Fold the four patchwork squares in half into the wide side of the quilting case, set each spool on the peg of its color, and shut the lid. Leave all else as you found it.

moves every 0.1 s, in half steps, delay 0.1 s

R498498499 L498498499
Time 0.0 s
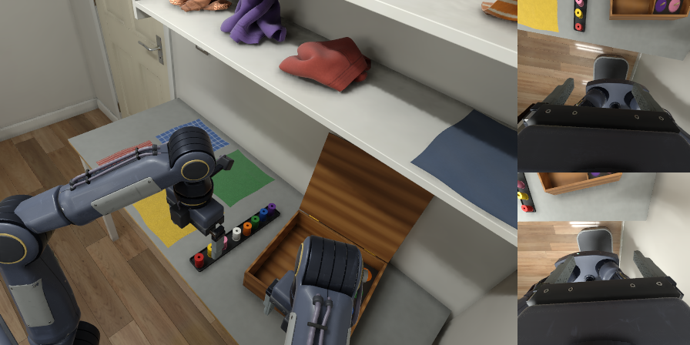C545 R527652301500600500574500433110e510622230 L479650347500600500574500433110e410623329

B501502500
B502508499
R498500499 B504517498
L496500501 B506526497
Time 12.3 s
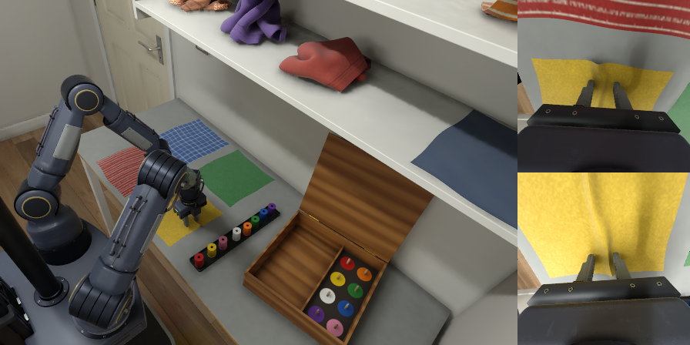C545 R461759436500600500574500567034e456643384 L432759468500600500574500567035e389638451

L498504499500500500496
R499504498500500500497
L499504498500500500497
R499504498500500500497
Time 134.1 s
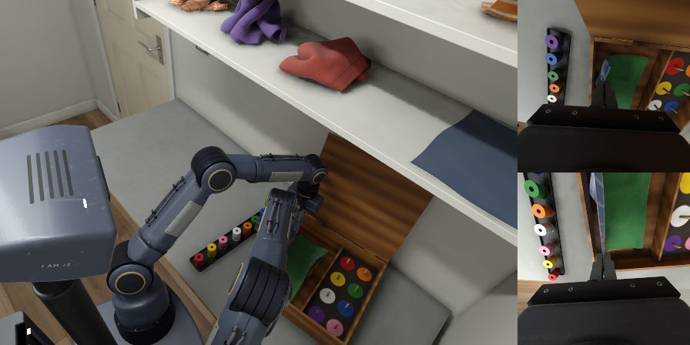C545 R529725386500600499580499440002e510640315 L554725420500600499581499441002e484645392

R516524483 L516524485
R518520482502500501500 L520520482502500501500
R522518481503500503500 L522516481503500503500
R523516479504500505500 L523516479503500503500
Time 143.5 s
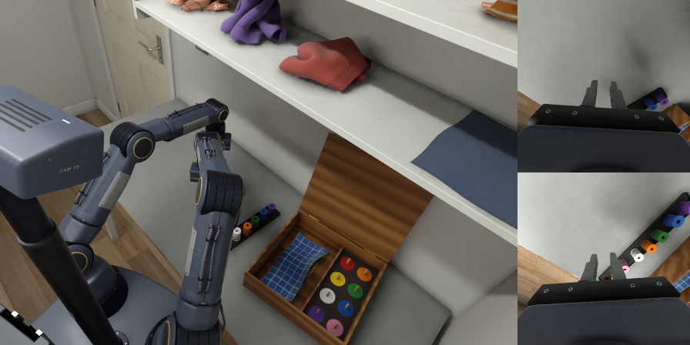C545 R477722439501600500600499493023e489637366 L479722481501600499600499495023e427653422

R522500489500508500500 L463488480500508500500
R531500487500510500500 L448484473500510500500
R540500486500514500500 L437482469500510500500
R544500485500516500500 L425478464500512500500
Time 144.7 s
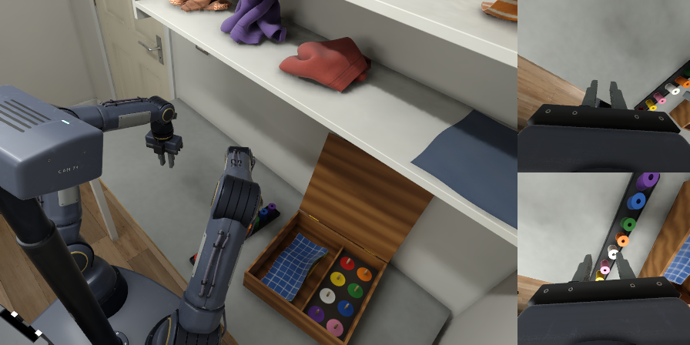C545 R501729431500600500593499462044e498635361 L437711461501600500595500469023e392628403

R543522483500518500500 L417476460498512501500
R537524485500516500500 L417476460501514502500
R532524488502516499500 L418476462501514502500
R522522489500516500500 L423480464500514500500
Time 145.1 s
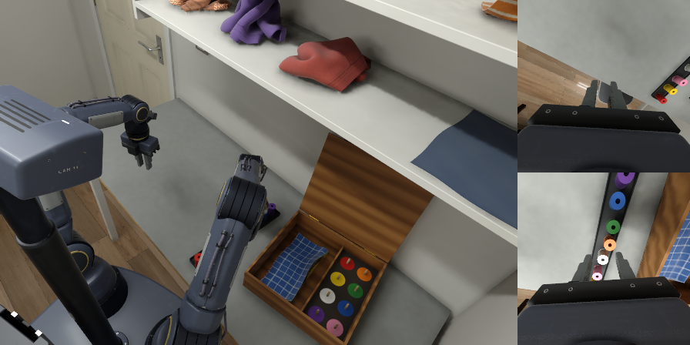C545 R510734428500600500587499451044e501636361 L419707453500600500591500459023e378625393

R515522494500516500500 L430482466500512500500
R507520496500514500500 L442484471499510502500
R503516497502510499500 L456486478499508502500
R501510498500506500500 L470490484
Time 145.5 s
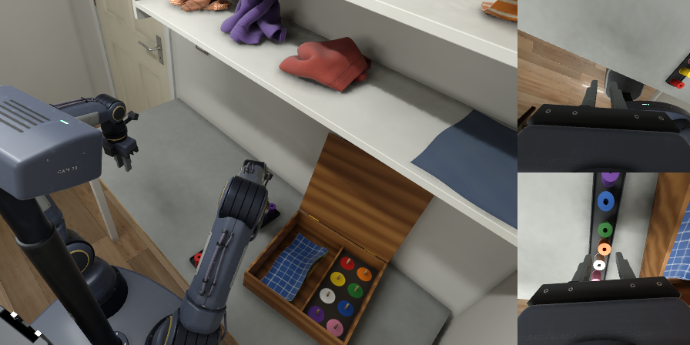C545 R512738427500600500581500442044e502637362 L406703447500600500588500452023e368624382

R499506498500504500500 L482494489500502500500
L492496494
L497498497
hold
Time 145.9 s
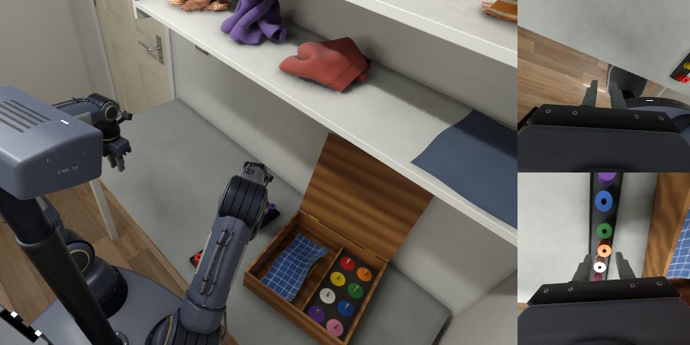C545 R512740427500600500580500440044e502638363 L402702445500600500587500451023e365625379

hold
R501508498
R501518498
R501530496
R501538496
R501542498
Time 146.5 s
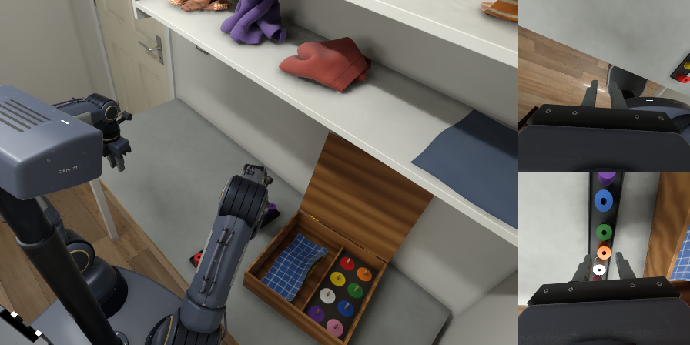C545 R512743427500600500580500440044e503639364 L402702445500600500587500451023e365625379

R501542498
R499534498
R499524498
R499512498
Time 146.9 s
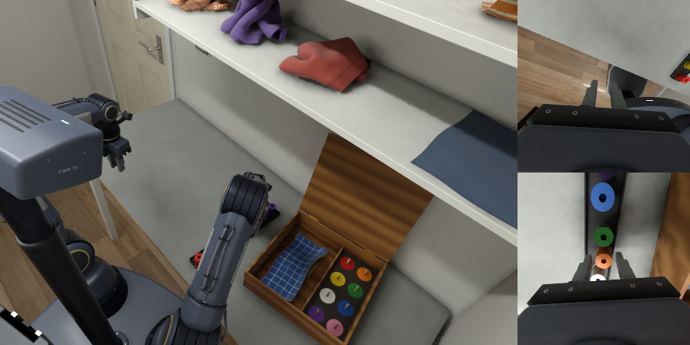C545 R513752427500600500580500440044e503642368 L402702445500600500587500451023e365625379

hold
hold
R499498498500500500495
hold
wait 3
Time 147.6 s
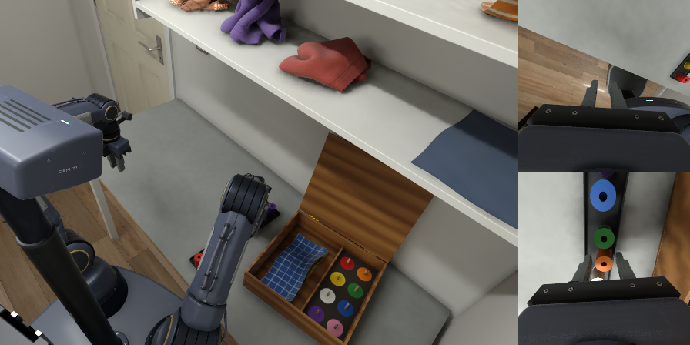C545 R513754427500600500580500440044e503643369 L402702445500600500587500451023e365625379

R501500498500500500495
hold
R501500498500500500495
R499498498
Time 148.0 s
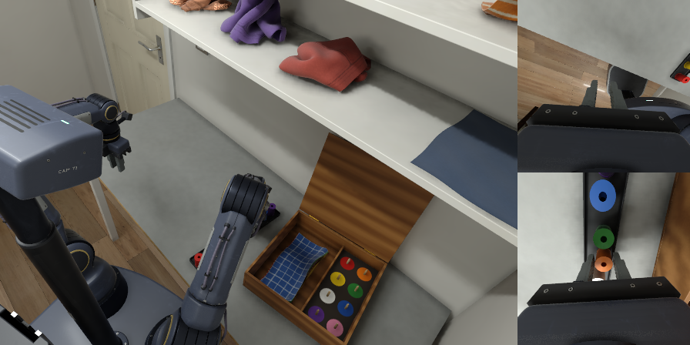C545 R513754427500600500580499440034e503643369 L402702445500600500587500451023e365625379

R499498498500500500495
hold
R499498498502500499495
hold
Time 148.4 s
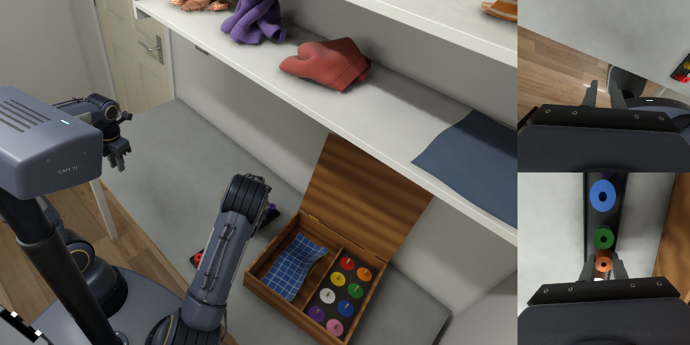C545 R513754427500600499580499440028e503643369 L402702445500600500587500451023e365625379

hold
hold
R502494499
R501488498
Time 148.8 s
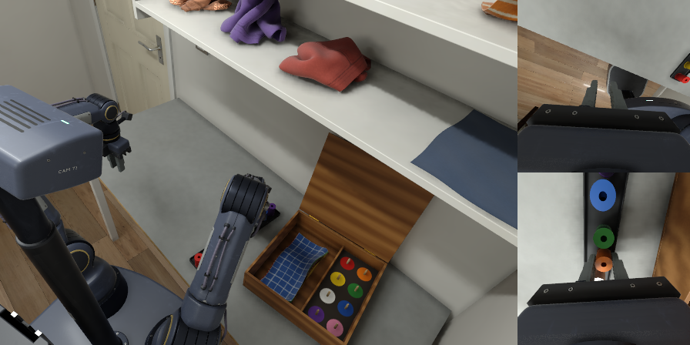C545 R513754427501600500580500440028e503643369 L402702445500600500587500451023e365625379

R499478498
R499470498
R499458498
R501446498
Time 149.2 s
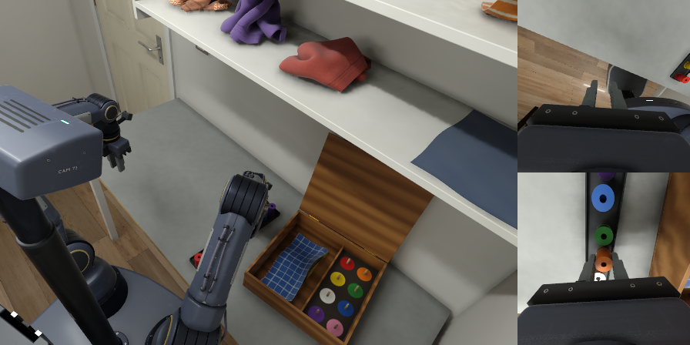C545 R513749427501600500580500440028e503641367 L402702445500600500587500451023e365625379

R503434497
R511428495
R529428485
R551430477
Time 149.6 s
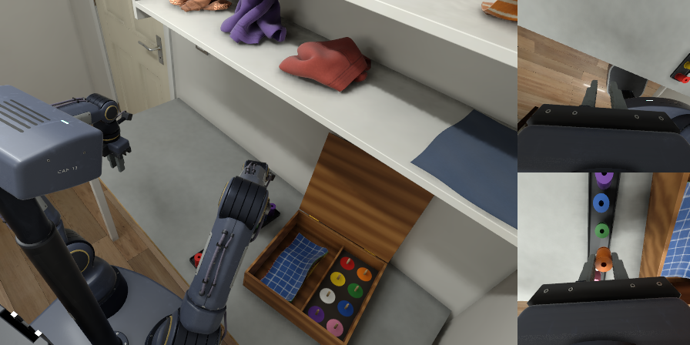C545 R514735427501600500580500440028e503637361 L402702445500600500587500451023e365625379

R575450465
R588474459
R594490458
R596496457
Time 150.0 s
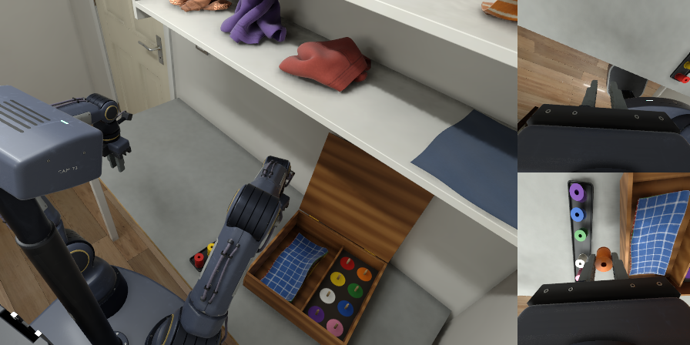C545 R530727420500600500580500440028e507634353 L402702445500600500587500451023e365625379

R596498457
R597500455
R596498457500500500500
R596498457
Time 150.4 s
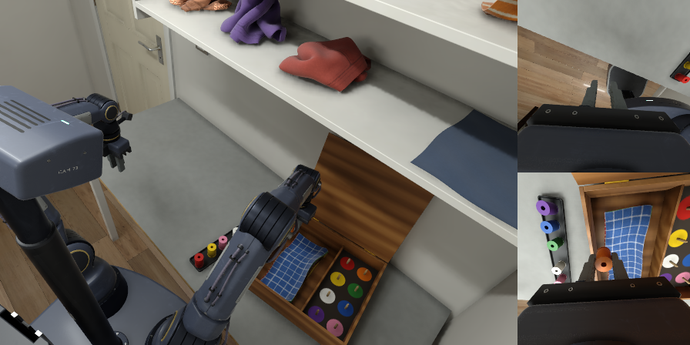C545 R550727411500600500580500440028e515635349 L402702445500600500587500451023e365625379

R596498457
R594500458
R596500457
R596500457
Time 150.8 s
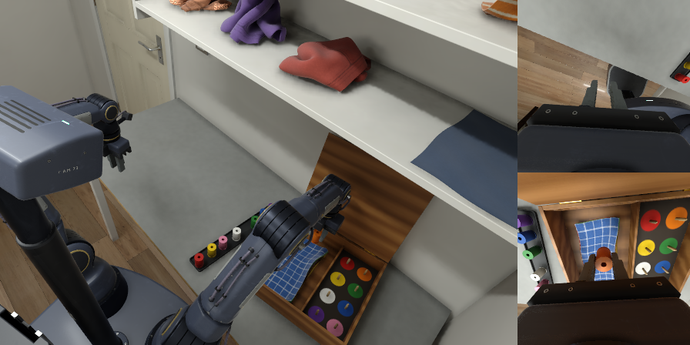C545 R570726403500600500580500440028e522639347 L402702445500600500587500451023e365625379

R596498457
R594498458
R590500459
R588502459
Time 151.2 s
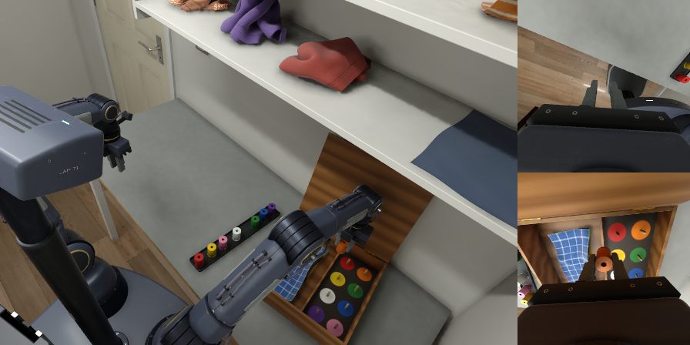C545 R590726394500600500580500440028e531645346 L403702445500600500587500451023e365625379

R583506463
R572512468
R557520473
R542526479
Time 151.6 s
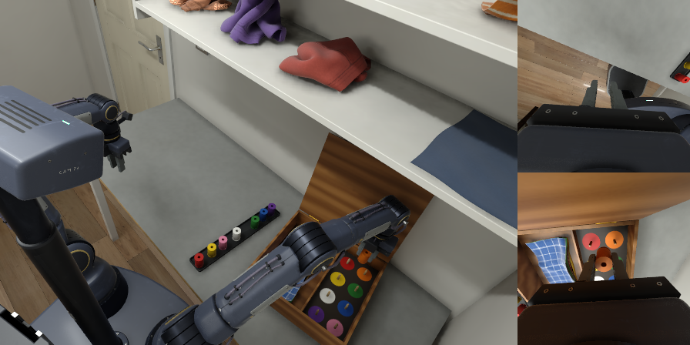C545 R607728387500600500580500440028e540655347 L403702445500600500587500451023e365625379

R526530488
R513528494
R503520497
R499512498
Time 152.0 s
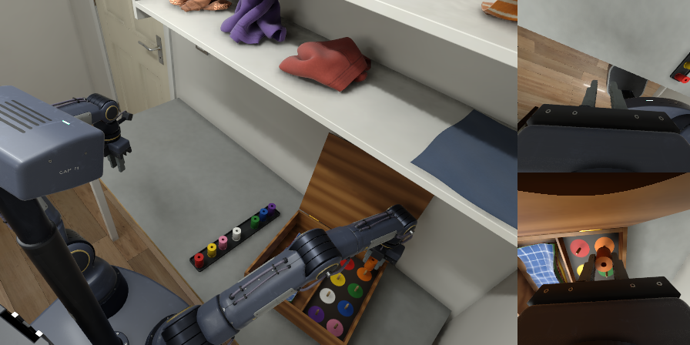C545 R612735385500600500580500440028e545662347 L403702445500600500587500451023e365625379

R499504498
hold
R498498499
hold
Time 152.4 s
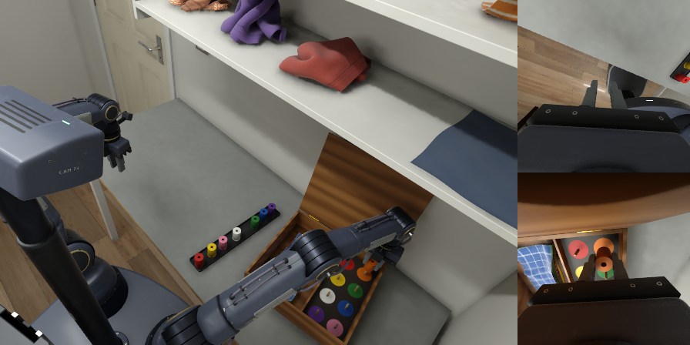C545 R612736385500600500580500440028e545662347 L403702445500600500587500451023e365625379

R498498499
R498502499
R497506497
R497508497
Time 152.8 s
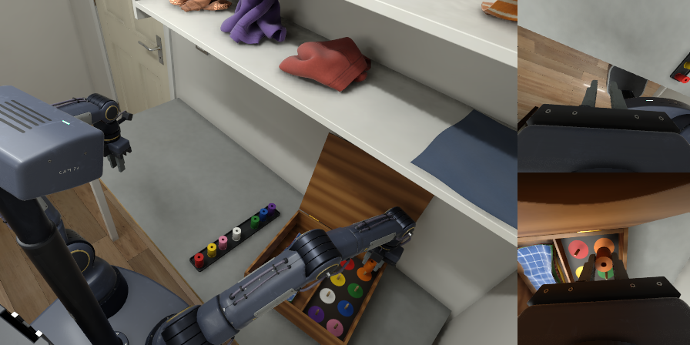C545 R612737385500600500580500440028e545662347 L403702445500600500587500451023e365625379

R499508498
R498510499
R498510499
R498510499
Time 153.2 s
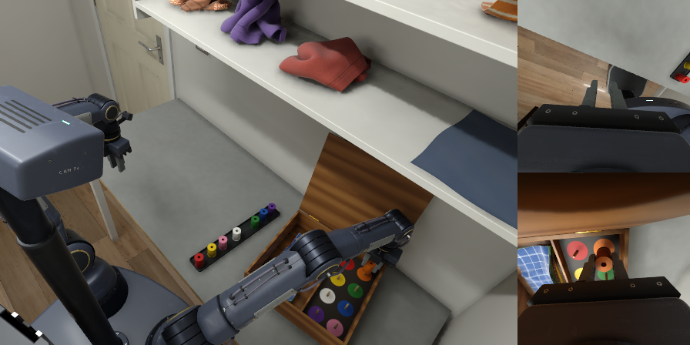C545 R612739385500600500580500440028e545662347 L403702445500600500587500451023e365625379

R500508500
R498510501
R498510499
R498510499
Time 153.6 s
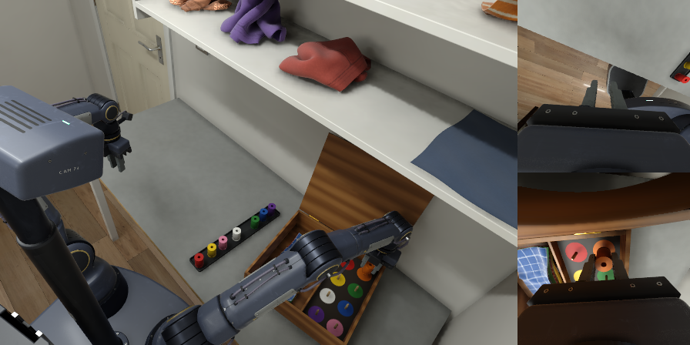C545 R612741385500600500580500440028e545663348 L403702445500600500587500451023e365625379

R498508499
R498510499
R499510498
R499510498
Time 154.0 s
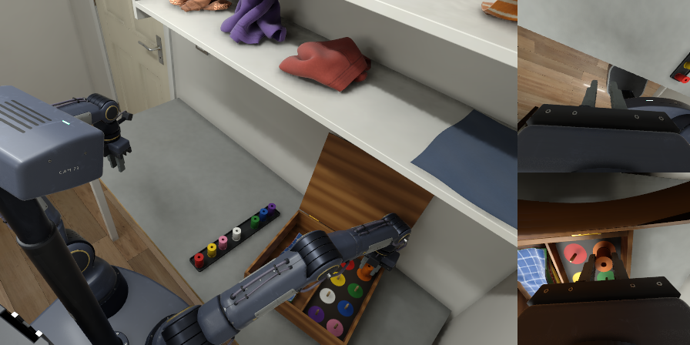C545 R612744385500600500580500440028e546664348 L403702445500600500587500451023e365625379

R498508499
R498508499
R498508499
R498498499
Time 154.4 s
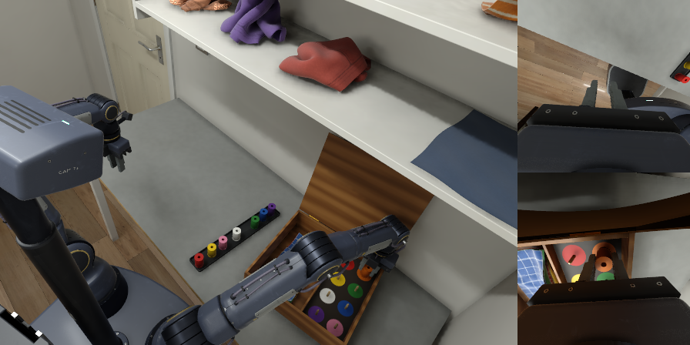C545 R612745385500600500580500440028e546664348 L402702445500600500587500451023e365625379

hold
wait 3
R499498498500500500510
hold
hold
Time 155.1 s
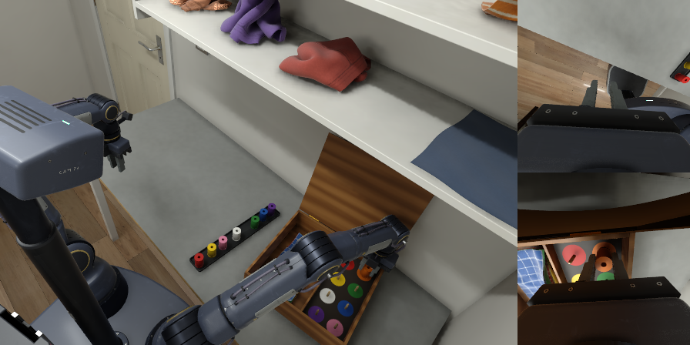C545 R612745385500600500580500440028e546664348 L403702445500600500587500451023e365625379

hold
hold
hold
R498494501
R498490501
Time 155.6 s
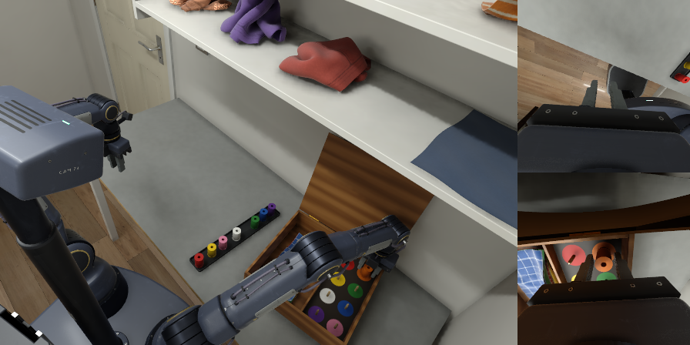C545 R612745385500600500580500440038e546665348 L403702445500600500587500451023e365625379

R498480499
R499472498
R498462499
R494458500
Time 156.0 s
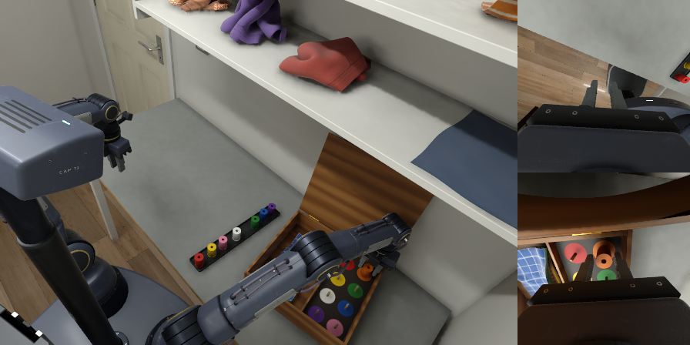C545 R612742385500600500580500440038e546663348 L403702445500600500587500451023e365625379

R477456500
R459458502
R436468502
R422478504
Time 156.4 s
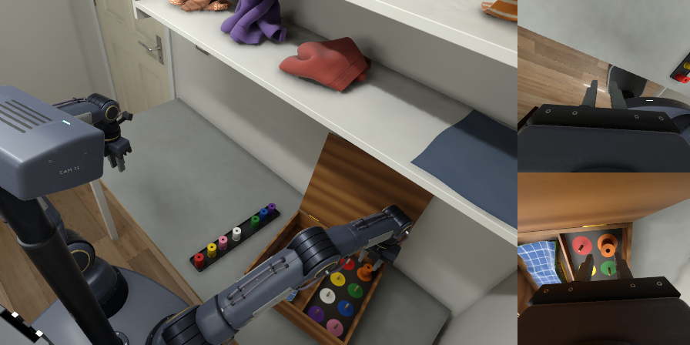C545 R608734385500600500580500440038e542657346 L403702445500600500587500451023e365625379

R409490504
R401496504
R395498506
R393498506
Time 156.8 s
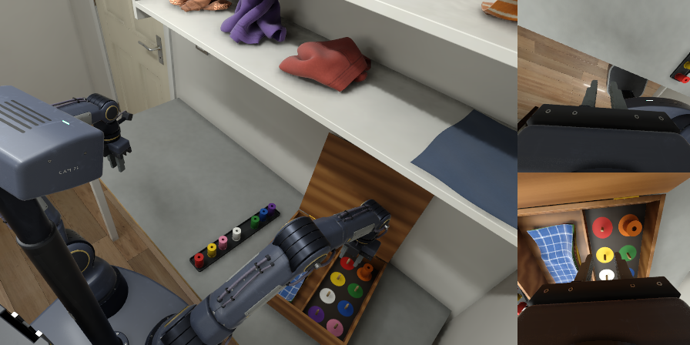C545 R590731386500600500580500440038e532644342 L403702445500600500587500451023e365625379

R393498506
R395498504
R395498504
R393498504
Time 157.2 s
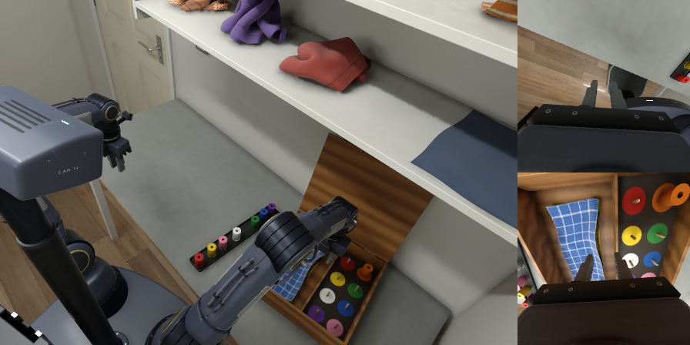C545 R568731388501600500580500440038e522634337 L403702445500600500587500451023e365625379

R395498506
R395498506
R393498506
R393498506
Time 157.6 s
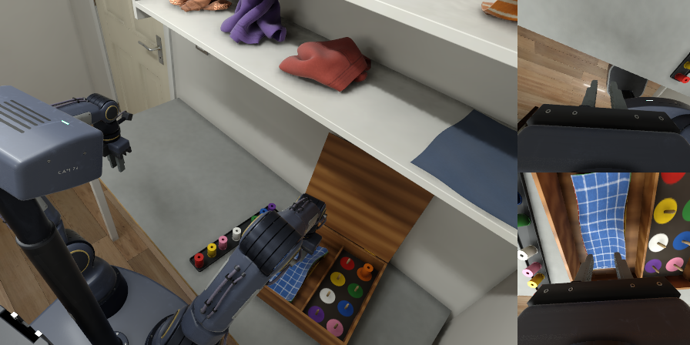C545 R547731389501600500580500440038e514629332 L403702445500600500587500451023e365625379

R395498506
R395498504
R397500503
R395500504
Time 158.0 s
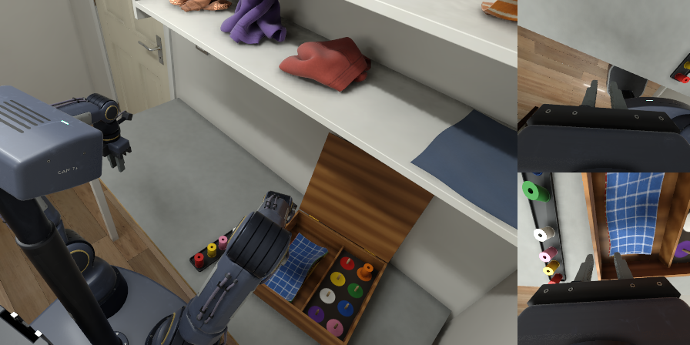C545 R525731390501600500580500440038e508626329 L402702445500600500587500451023e365625379

R393498506
R395498506
R397500505
R397500505
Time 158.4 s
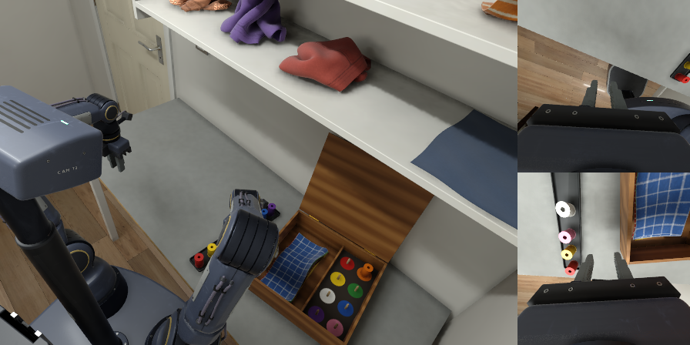C545 R503731391501600500580499440038e503624329 L402702445500600500587500451023e365625379

R405502503
R415506502
R428516503
R438524504
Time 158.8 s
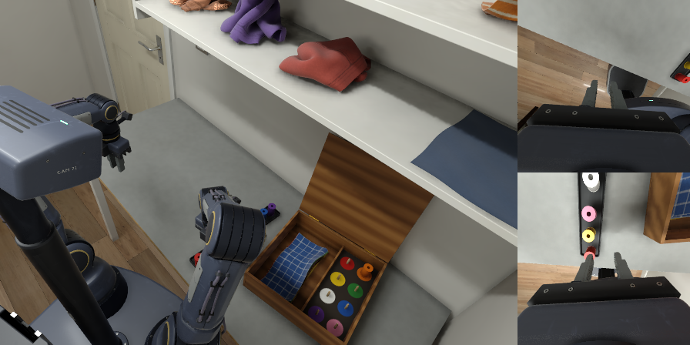C545 R483732392501600500580499440038e498624334 L402702445500600500587500451023e365625379

R454532501
R468534499
R485532498
R493528498
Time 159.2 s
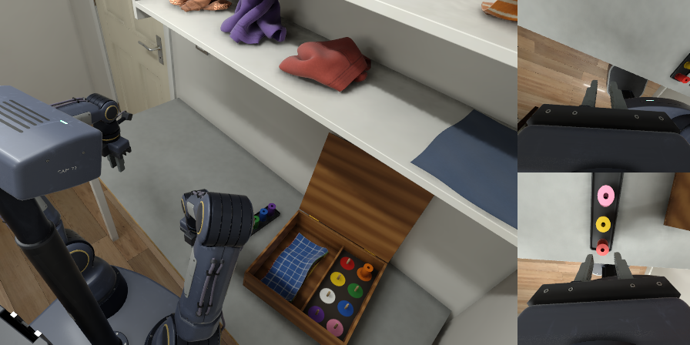C545 R473738393501600500580499440038e493624341 L402702446500600500587500451023e365625379

R498520499
R499512498
hold
hold
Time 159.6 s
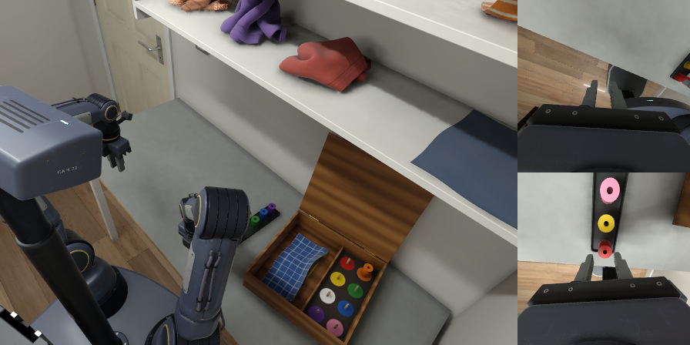C545 R472743393500600500580500440038e492626345 L402702445500600500587500451023e365625379

hold
R501506498
R504514499
R504524499
R504530499
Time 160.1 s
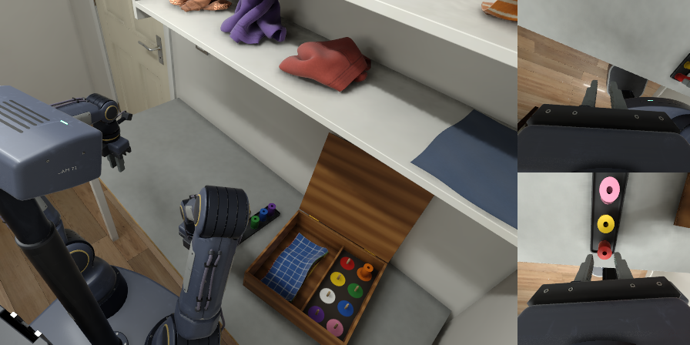C545 R472744393500600500580500440038e492626346 L402702445500600500587500451023e365625379

R503534497
R501532498
R499526498
R499520498
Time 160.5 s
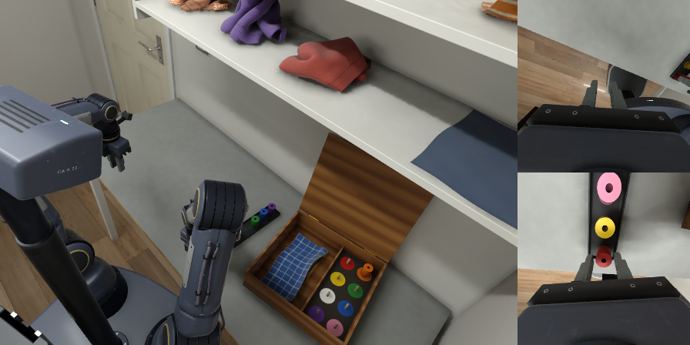C545 R473751393500600500580500440038e490628352 L402702445500600500587500451023e365625379

hold
hold
hold
R499500498500500500495
